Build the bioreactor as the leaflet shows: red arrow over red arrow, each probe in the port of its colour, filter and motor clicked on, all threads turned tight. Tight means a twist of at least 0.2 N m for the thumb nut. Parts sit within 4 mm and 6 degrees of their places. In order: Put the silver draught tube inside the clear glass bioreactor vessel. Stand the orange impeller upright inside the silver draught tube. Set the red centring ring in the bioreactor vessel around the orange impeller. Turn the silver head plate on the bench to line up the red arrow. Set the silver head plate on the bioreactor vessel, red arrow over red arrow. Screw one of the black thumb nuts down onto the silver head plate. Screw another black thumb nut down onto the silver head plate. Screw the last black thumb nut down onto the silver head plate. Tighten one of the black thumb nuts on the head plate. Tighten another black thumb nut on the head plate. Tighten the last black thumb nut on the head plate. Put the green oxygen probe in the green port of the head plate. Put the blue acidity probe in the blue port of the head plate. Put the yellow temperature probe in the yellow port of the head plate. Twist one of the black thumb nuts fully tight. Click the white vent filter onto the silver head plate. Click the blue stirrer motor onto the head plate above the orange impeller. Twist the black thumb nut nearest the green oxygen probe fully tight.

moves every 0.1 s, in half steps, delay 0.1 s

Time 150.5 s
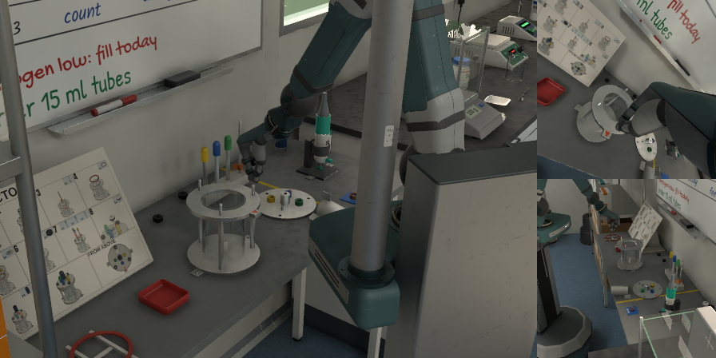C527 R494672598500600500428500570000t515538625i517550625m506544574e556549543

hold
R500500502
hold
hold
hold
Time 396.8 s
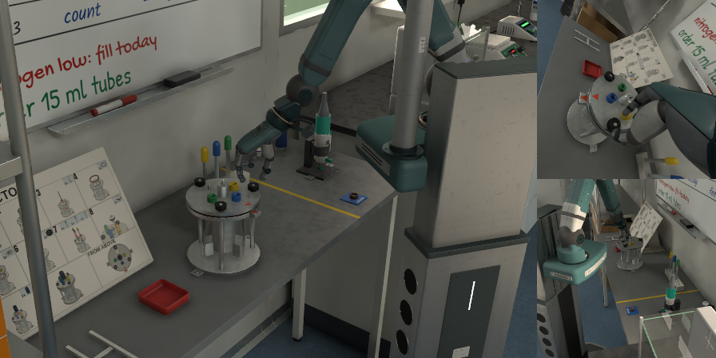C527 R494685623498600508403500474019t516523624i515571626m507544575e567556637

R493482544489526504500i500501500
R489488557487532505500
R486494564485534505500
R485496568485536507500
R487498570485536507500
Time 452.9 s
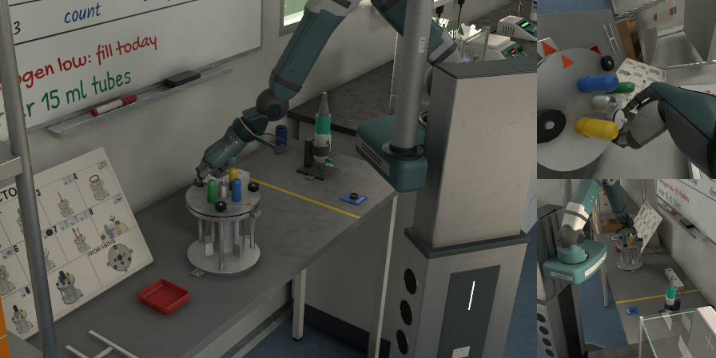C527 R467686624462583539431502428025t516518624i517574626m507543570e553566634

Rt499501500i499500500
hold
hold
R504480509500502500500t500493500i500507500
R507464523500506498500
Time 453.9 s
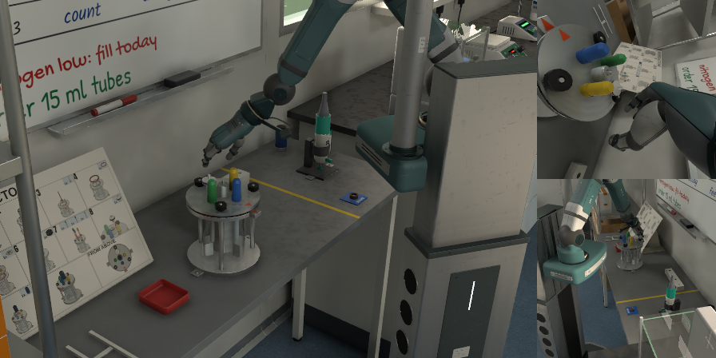C527 R472682640470586541421501439034t515513624i515581626m507544574e558561641

R532514618491534498500
R530516620491534498500
R532516620491534498500
R532516620491536498500
R532518618492534500500
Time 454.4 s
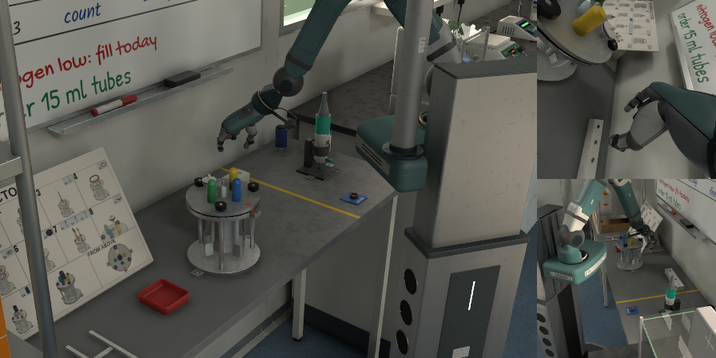C527 R482686671486590541405499469035t515512624i515581626m507544574e559561652

R532518618494534499500
R532518620494536499500
R534518622492536500500
R534520620492534500500
R534520618492534502500
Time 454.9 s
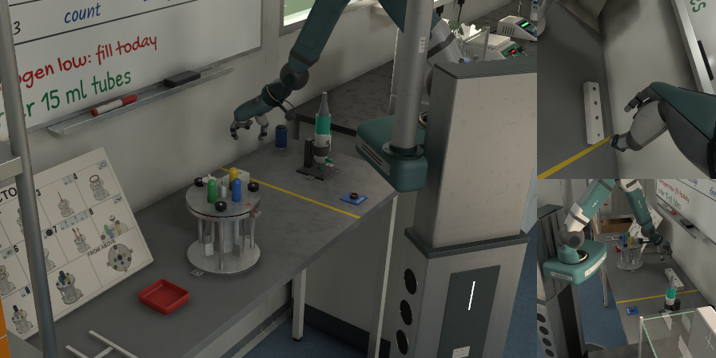C527 R490691700499593536400499500035t515512624i515581626m507544574e559564665

R534522618492534502500
R534520620492534502500
R534520620494532501500
R536522617494532501500
R536522617495532503500
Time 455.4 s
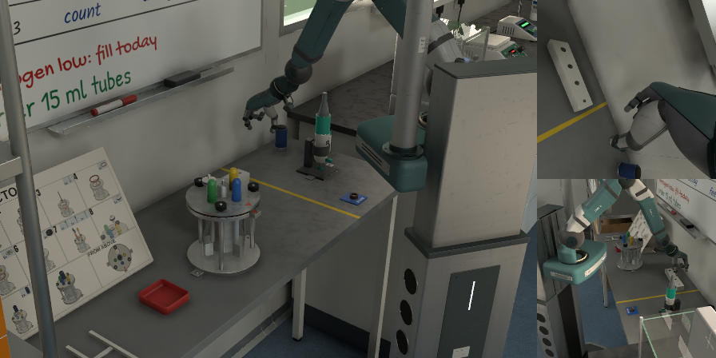C527 R498696726507595529404499527035t515512624i515581626m507544574e560570679

R535524615493530504500
R536524617495530503500
R535524615495528503500
R535526613495528503500
R534528611495526503500
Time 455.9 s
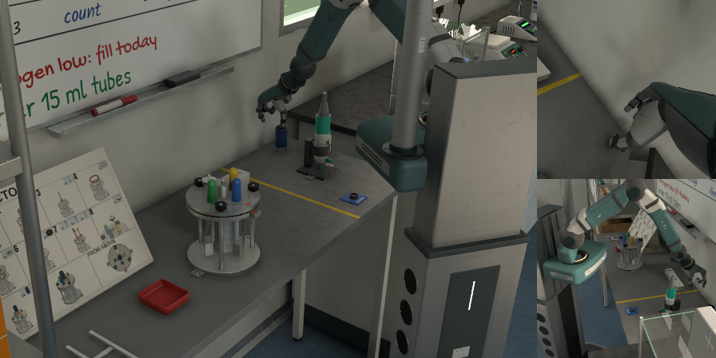C527 R507703758511597519416499554035t515512624i515581626m507544574e562580694

R533530606495524503500
R527532586495520503500
R521530563496514503500
R511518535
hold
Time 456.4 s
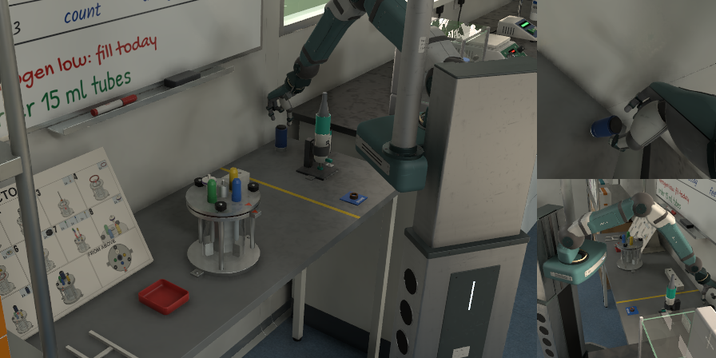C527 R514711779512599512427501568035t515512624i515581626m507544574e565593706

hold
hold
R502516500
R502532500500500500500
R502540500
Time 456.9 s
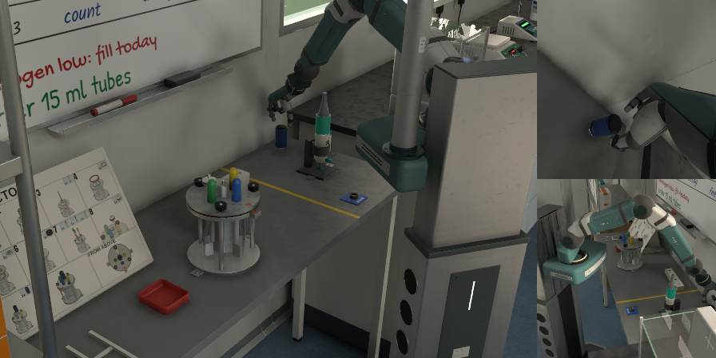C527 R514713780512598513427500568035t515512624i515581626m507544574e565594707

R500536500
R500524500
hold
hold
hold
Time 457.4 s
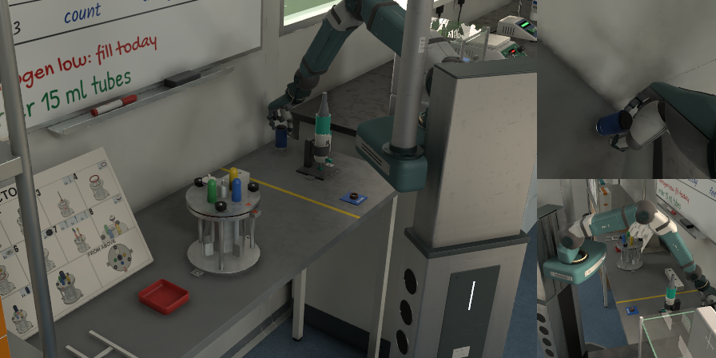C527 R514719780512598513427500568035t515512624i515581626m507544574e564600709

Rt500506500i500495500
hold
Ri500495500
Rt500504500i500495500
Rt500503500i500494500
Rt500503500
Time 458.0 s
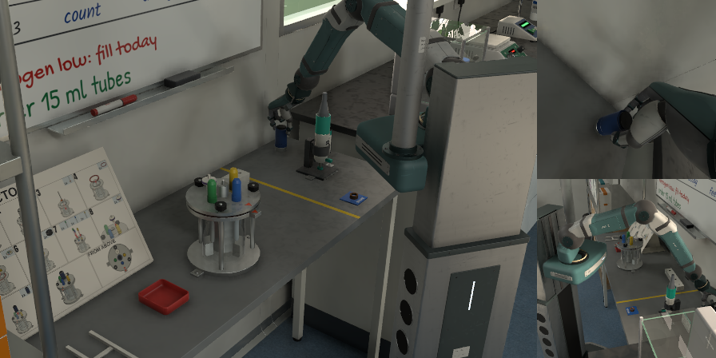C527 R514719780512598513427500568025t515519624i515574626m507544574e564600709

Rt500503500i500494500
Rt500504500i500500499
Rt500505500i500493499
Rt501517496i502481495m500500497
Rt502527492i504470490
Rt503531490i505468488m500500497
Rt503532489i506467487m500500497
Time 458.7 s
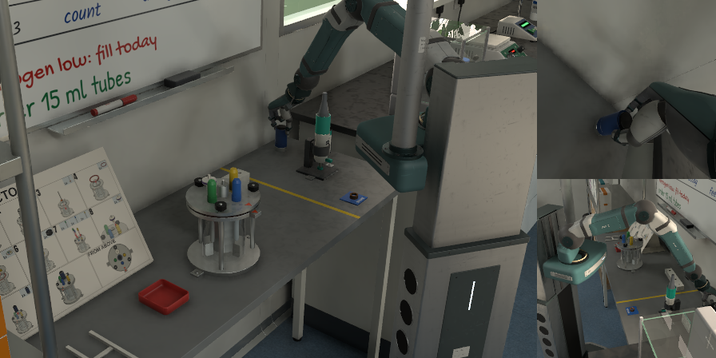C527 R514719780512598513427500568020t515522624i515570625m507544572e564600709

Ri506467488m500500497
Rm500500497
Rm500500497
hold
R499490494m500500497
R496472482500498500500
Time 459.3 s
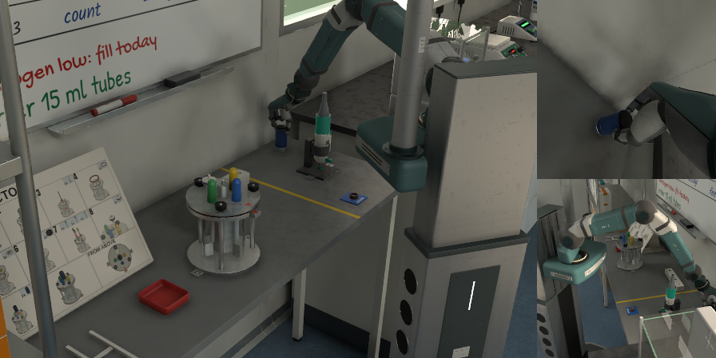C527 R514719780512598513427500568019t516523624i514570625m507544567e564600709

R490454461500496502500t502531489m500500497
R485444436500492500500
R482446418500488500500
R478448411500486500500m500501499
R477450407500486500500
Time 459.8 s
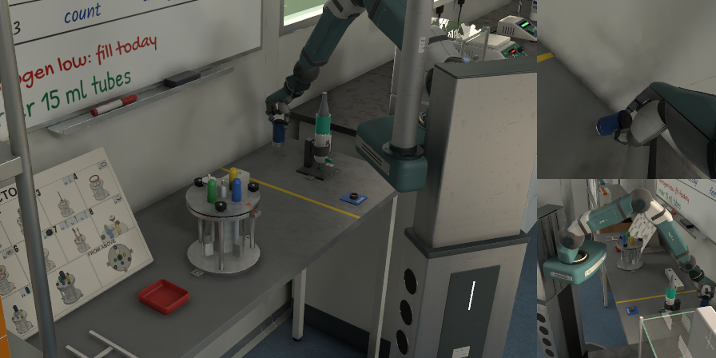C527 R512709768511598514423500564019t515523624i514570625m507544564e564588702

R479450404500486500500
R479452404498484498500
R477454405498484498500
R477456405498484500500
R477456403500484500500
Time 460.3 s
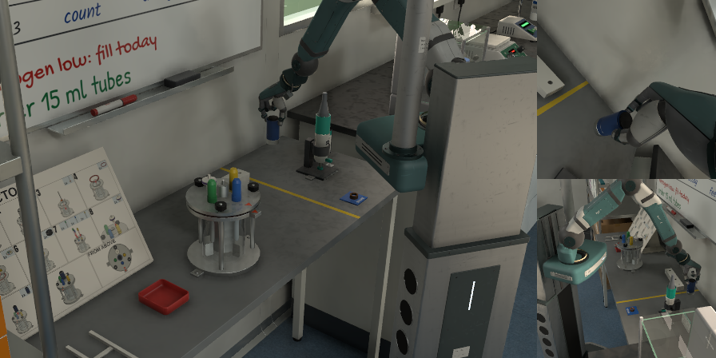C527 R506697744509598515415500553020t515523624i514570625m507545563e564573688

R477456403500482500500
R477456403500482500500
R476456401498480498500
R476456401498480498500
R476458401498480500500
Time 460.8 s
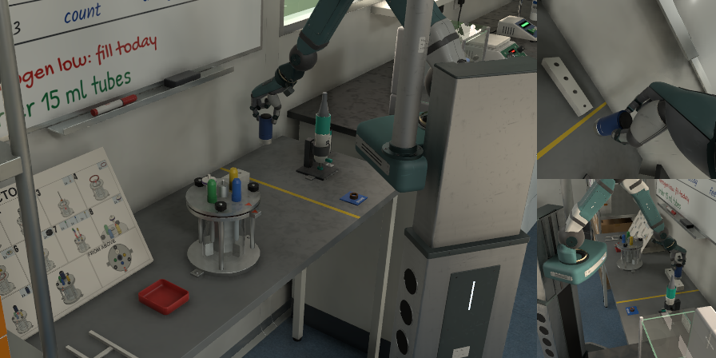C527 R501686720507598517408500539020t515523624i514570625m507545563e567562673

R476460401500480500500
R476460401500478500500
R476460399500478500500
R475460397498478500500
R476460399498478500500
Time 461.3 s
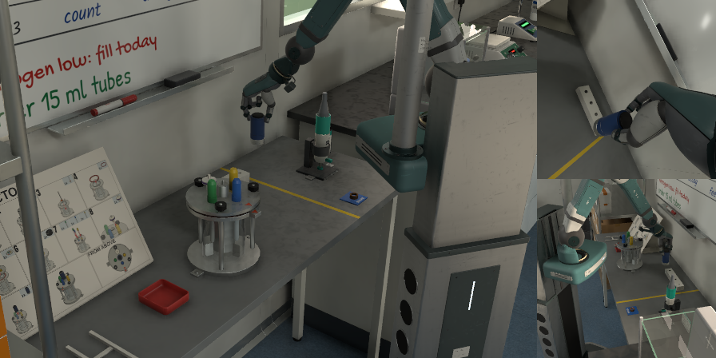C527 R495676696504598518402500521020t515523624i514570625m507545563e572555660

R476462399498478500500
R477462396500476500500
R477462396500476500500
R477464396500476498500t501531489
R475466395498476498500
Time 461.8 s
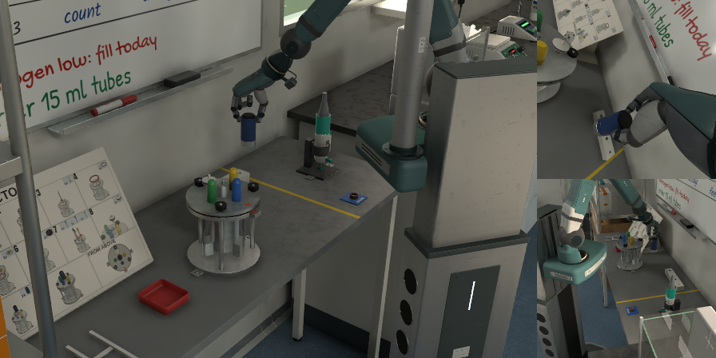C527 R489667671500598518400500501020t515523624i515570625m507545563e578551651

R475468395498476500500
R475470395498476502500
R477472394498476500500
R477476393498476500500
R476482391498478500500
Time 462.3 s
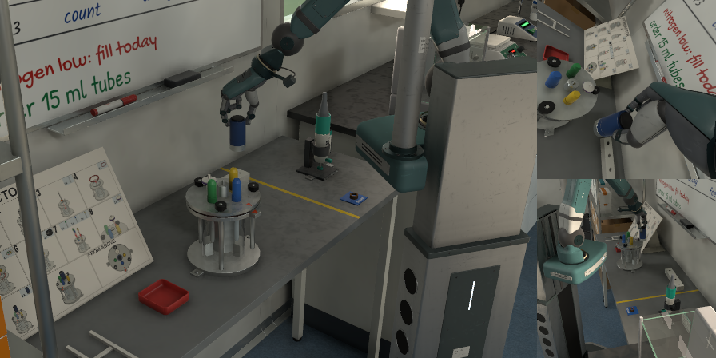C527 R483659646497598518402500480020t513522624i515570625m507545563e580550644

R477494393500478500500
R477508396500478500500
R481524414500482500500
R488538441498490500500
R496536470498496500500
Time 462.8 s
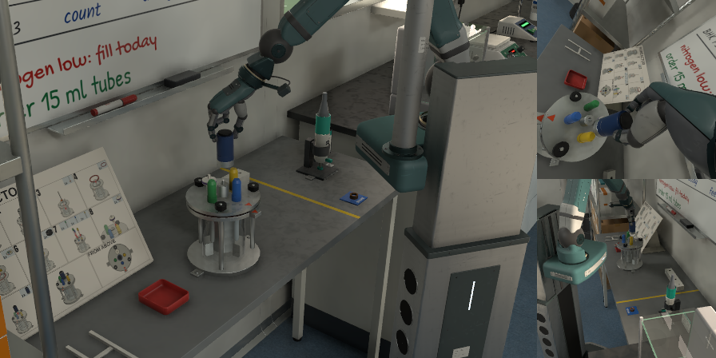C527 R477660621494598517408501462020t513522624i515570625m507545563e574552638

R500520488t504532489
hold
hold
hold
R502500500498502500500
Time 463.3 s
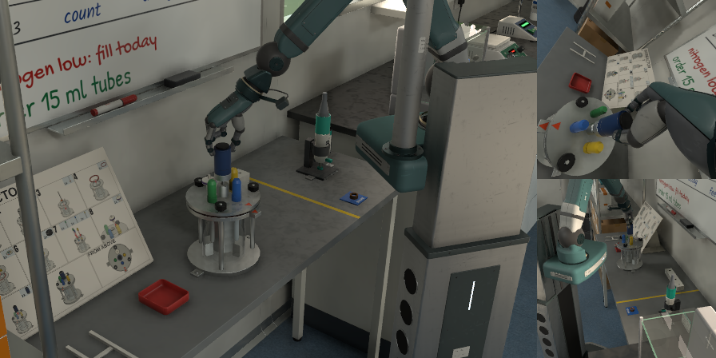C527 R477665617493598516408500460020t513522624i515570625m507545563e570554636

R502504500496504501500
R502516500496504501500
R500526502496504501500
R500530502
R500526500t505532489i505468488
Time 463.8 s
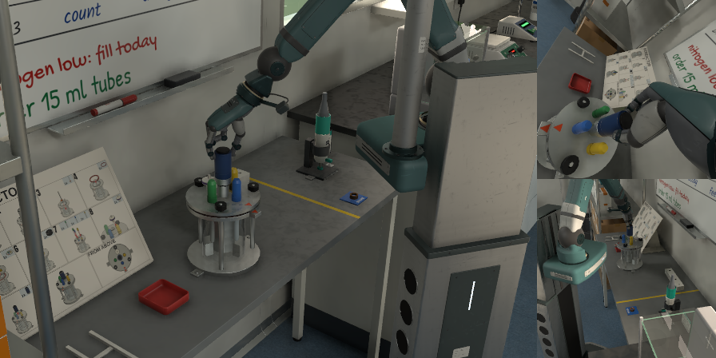C527 R477667617493599514407499462020t513522624i515570625m507545563e569555636

R502516500
hold
hold
Rt507531489i500468487
hold
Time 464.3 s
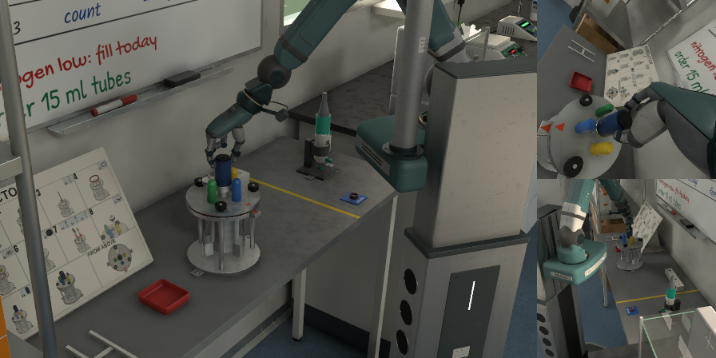C527 R477672617493599514407499463019t512523624i521570626m507545563e566557635

R502504500t508531489
R500508500
R500514500
R500520500
R502524500
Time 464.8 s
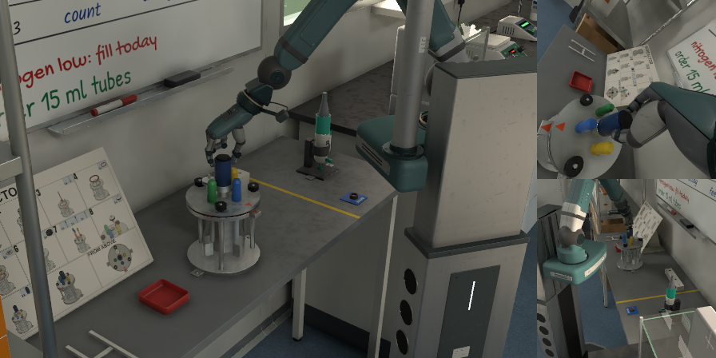C527 R477672617493599514407499463020t515522624i514570625m507545563e566557635

R502526500
R502526498t503532490
hold
hold
R500516500
R502508500
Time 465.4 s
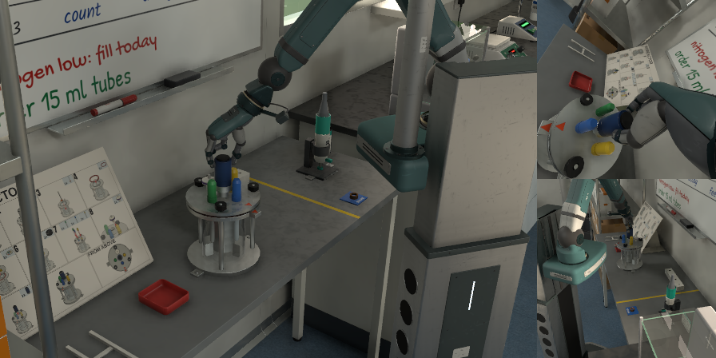C527 R477673617493599513407498463020t515522624i514569625m507545563e565557635

R502500498
R502494498
R502494498
hold
hold
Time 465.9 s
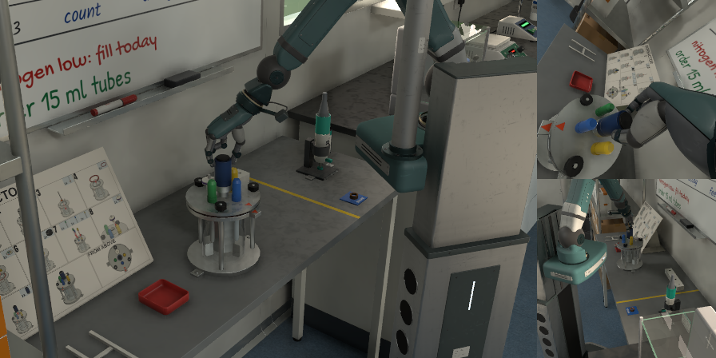C527 R477672617494599514407499463020t515522624i515569625m507545563e566557635

R502496500500500500500t501517496i502483495
Rt500499500i500499500
Rt500498500i500502500
Rt500496500i500504500
Rt500491500i500509500m500499503
Ri501510500m500499506
Rt500495500i501507500
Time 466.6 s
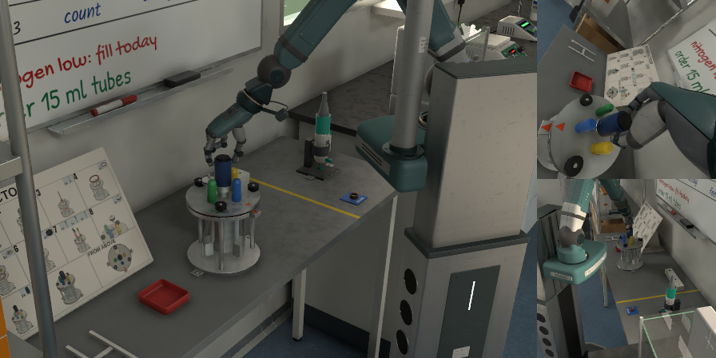C527 R477672617494599514407499463030t515515624i514576625m507544564e566557635

Rt500499500i501502500m499500506
Rt500501500m499500506
hold
Rm500500503
hold
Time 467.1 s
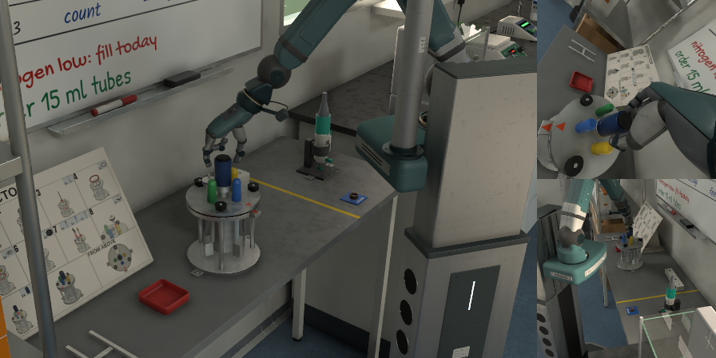C527 R477672617494599514407499463034t515513624i515581625m506543573e566557635

hold
R500474500t500510500i500490500
R500452498502498502500t501508499i501492499
R502446487507488505500t500504500i500496500
R505460475512476510500t500503500i500496500
R504480467517468513500
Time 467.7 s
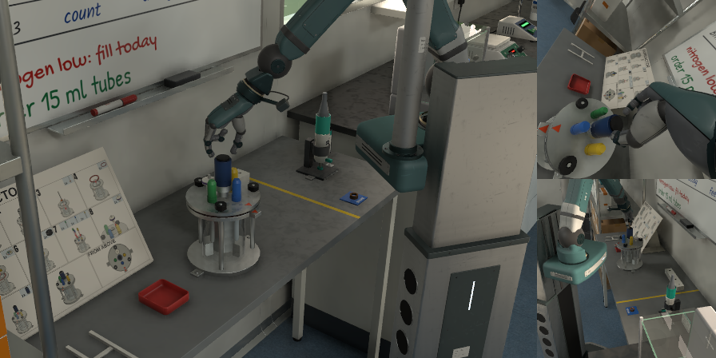C527 R477664616492599515408498460023t515520624i516573625m506543574e571554636

R503494463519466515500t500503500
R503504463517466515500t500505499i500494499
R505512464517468515500t501515497i501485496m500500498
R505520464518468517500t500503500i500496499m500500501
R505528462520468516500t500498501i500505501m500500501
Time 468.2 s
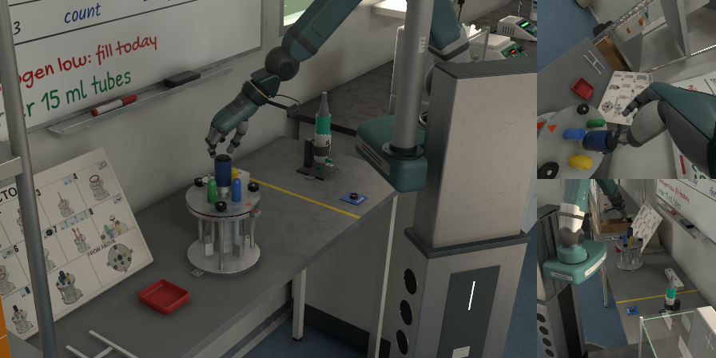C527 R477662608474593526424496435014t515526623i516566624m506543574e573553633

R505544462520468516500i499509502
R505562464518470517500
R504586471515476515500
R504600477511482512500t500499500
R504592487507490505500
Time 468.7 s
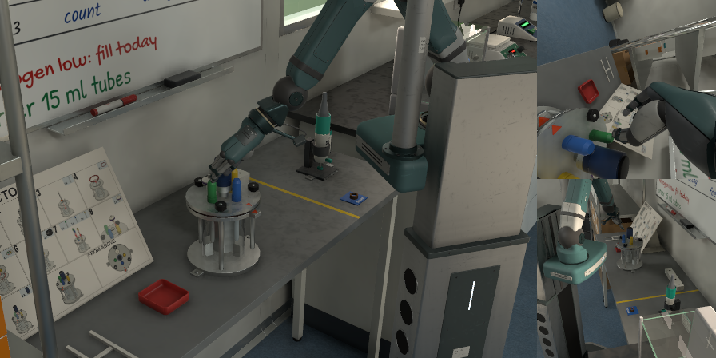C527 R477675600453583530444499417017t515524624i515570625m506543574e564559627

R503570495502496502500
R502538498
hold
hold
hold
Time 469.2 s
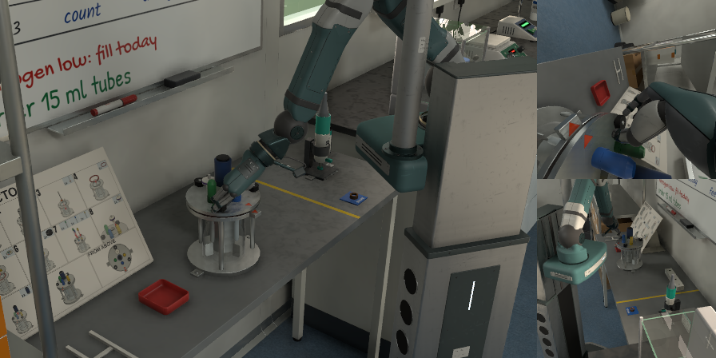C527 R477690598450581531448500415018t515523624i515570625m506543574e554568623

Rt500505500i500495500
Ri500491500
Rt500501500i500496500
Rt501507498i501496498m500500499
R500500500t502519494i503486494m500500497
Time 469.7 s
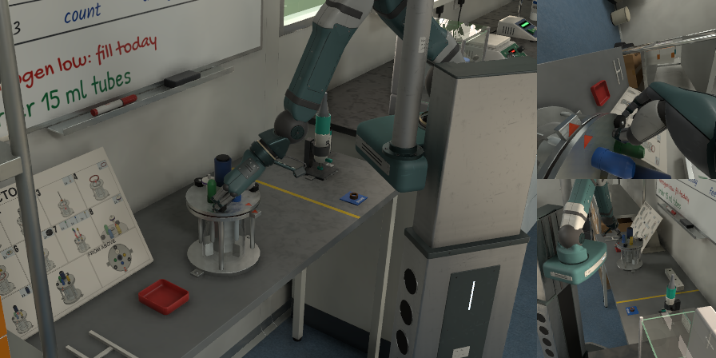C527 R477690598450581531448500415015t515524625i515565625m506543574e554568623

Rt503531489i504475489
Rt503531489i504475490m500500497
Rt503531488i504474489m500500497
Rm500500497
Rm500500497
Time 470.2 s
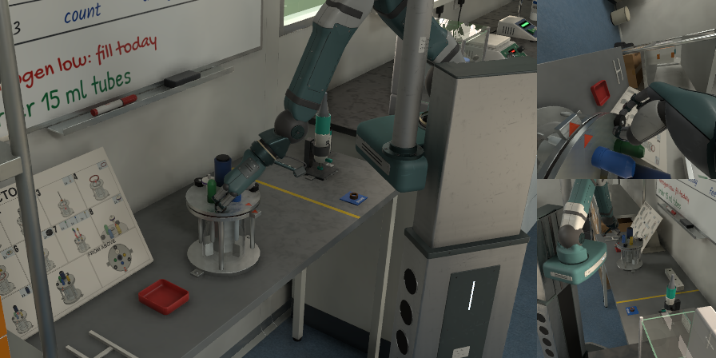C527 R477690598450581531448500415010t516528624i522562624m506544571e554567623

Rm500500497
hold
R496500501497504496500t503530488m500500497
R496498501494510491500
R494498501491514485500t504530488m500500497
R493498504488520480500
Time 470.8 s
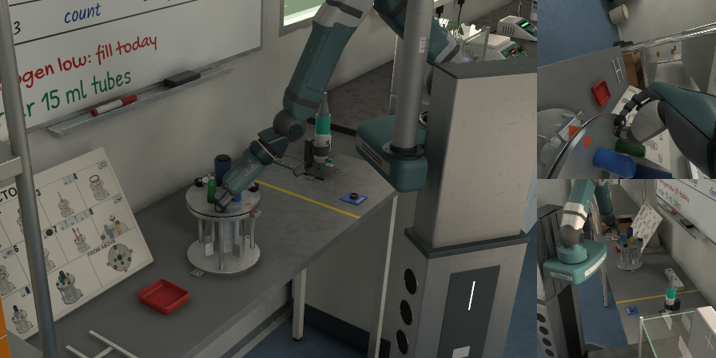C527 R477690598455584530444500417010t515528624i520562624m506544565e555567623

R493498504486524478500
R493498504484526481500t506530488m500501499
R493498504484526483500
R493498504485526485500
R495498505487522486500
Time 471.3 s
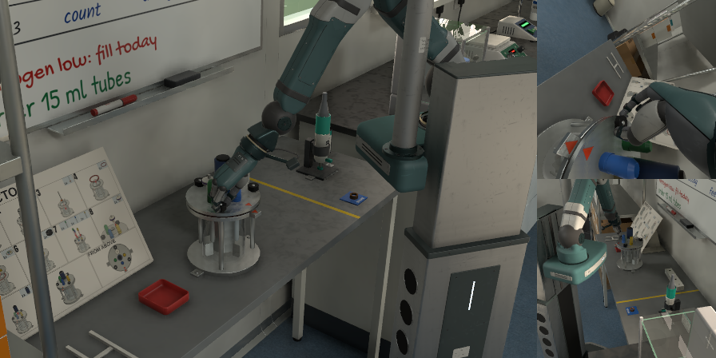C527 R477690598475594525429500430010t513528624i521562624m506544563e555567624

R495498505490516490500t509531488
R495498505495510495500
Rt511531488
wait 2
Rt517530487
hold
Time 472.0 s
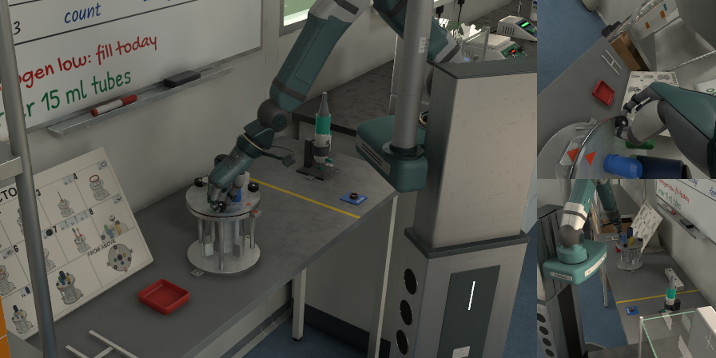C527 R477690598483596522423500437009t513529624i521561624m506545563e555567624

hold
Ri499476489
Rt511529488
Rt510529488i499475489
hold
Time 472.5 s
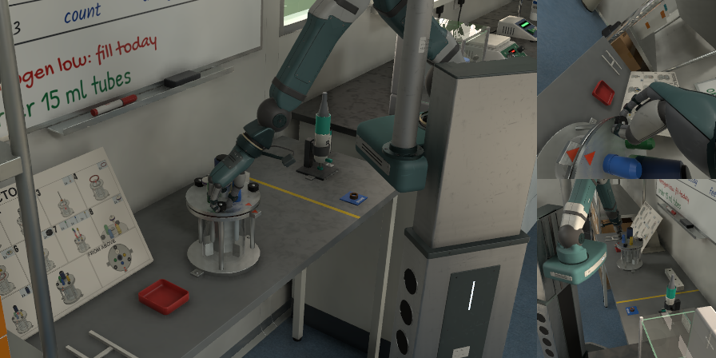C527 R477690598483596522423500437009t520529624i520562624m506545563e555567624

Rt501522490
Rt496509496
Rt497505497
Rt498504498
hold
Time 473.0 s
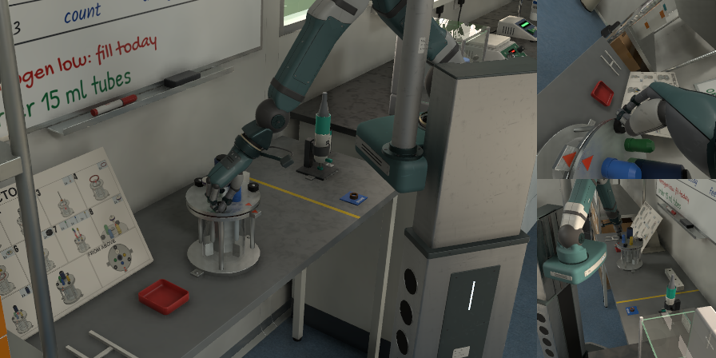C527 R476690597482596521422500437000t530554614i521556623m506545563e554567624

R506496509
R506490509
R506480509
R506470509
R506466511
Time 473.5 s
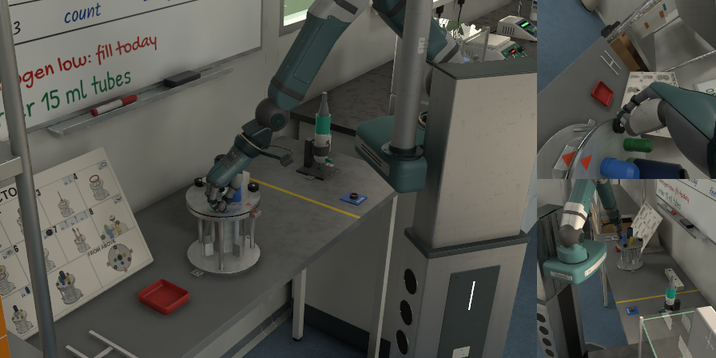C527 R476689597483596521422500437000t530554614i521557623m506545563e555566625

R504480507
hold
R499500496
Rt497506497
hold
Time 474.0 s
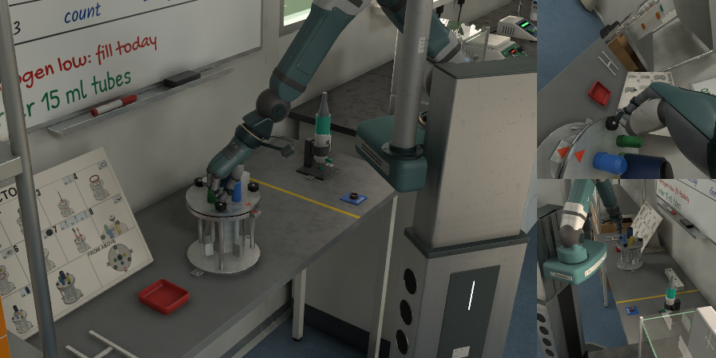C527 R476685598483596522422500437000t531552615i520545618m506545563e558564626

hold
Rt486471510i496524507m500499511
R500500502i495525508
Rt487472508
Ri497510502
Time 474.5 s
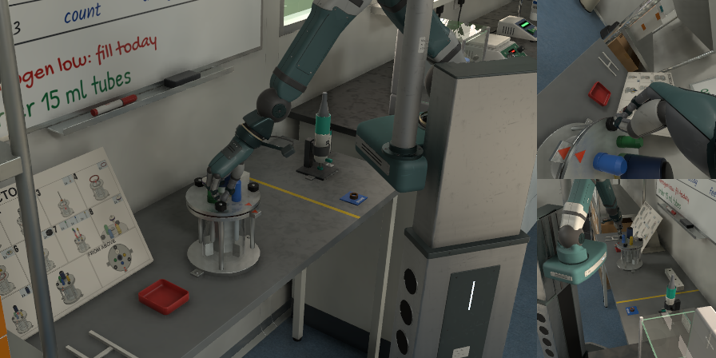C527 R476685598483596522422500437000t523537622i518561624m506543571e558564626

Rt497495501
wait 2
Rt499500500
hold
R500488500t499490500i499510500
R502468502t499478500i499522500
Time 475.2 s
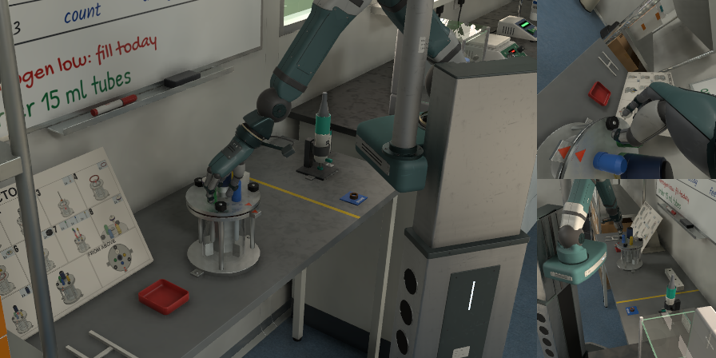C527 R477685598483596522422500437019t516523624i515570626m506544574e558564626

R513442504t500478500i500523500
R529424511i501515499
R544412516
R555410520
R561414520t500499500
